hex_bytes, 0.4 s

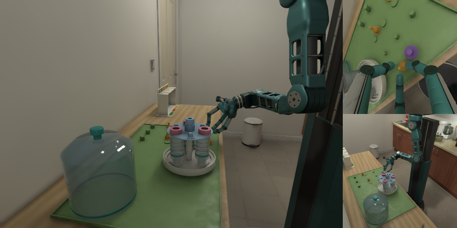R 194 340 869, -57 82 4, 82 57 -5, 29, tips 0 -23 152, 20 11 153, -20 11 153. Base. Camera 421, 0 30 96, 100 1 0

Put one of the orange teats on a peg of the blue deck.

7417D596D78E802810E0D8008457FA7BC7D87FF8477DD7FE800800800
